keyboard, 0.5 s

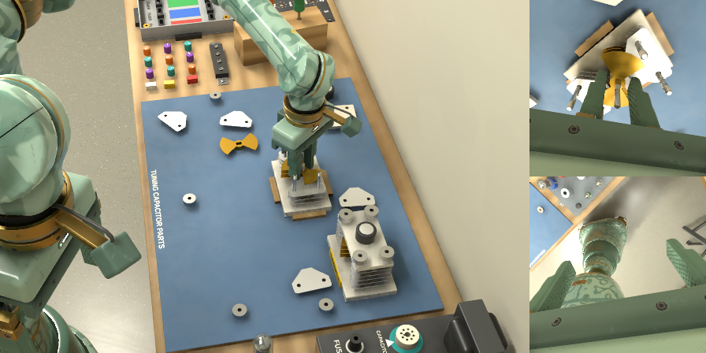R -178 556 362, 0 100 0, -30 0 -95, 110. L 63 937 898, 0 100 0, -65 0 -76, 26. Base. Camera 1864, 0 73 68, 100 0 0

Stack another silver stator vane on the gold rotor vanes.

L> a10 r27 w13 e5
